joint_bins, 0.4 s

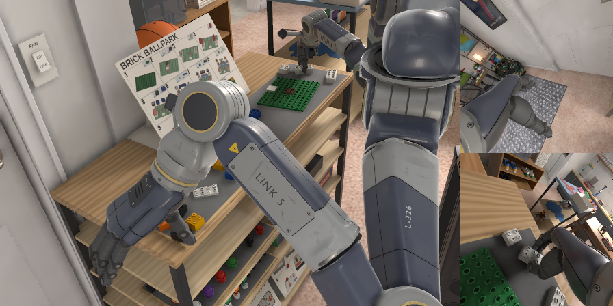R joints 78 36 -30 64 3 -61 24, 347 -702 30, 0 0 -100, 30 -95 0, 26, tips 15 25 124, 23 66 125, 6 66 125, -10 40 62, -21 39 56. L joints 85 71 -61 119 53 -102 49, 402 410 296, 0 0 -100, -82 -57 0, 96, tips 15 12 123, 21 -106 124, 4 -106 125, -13 -107 122, -28 -104 102. Torso joints 687. Base. Camera 144 747 755, 27 -75 -60, -96 -28 -9

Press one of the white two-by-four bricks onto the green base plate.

126 130 130 143 125 109 132 29 128 129 128 128 127 128 128 127 128 128 128 126 128 128 126 128 128 128 128 128 128 128 255 128 128 128 128 128 128 128 128 128 128 128 128 128 128 128 128 128 128 128
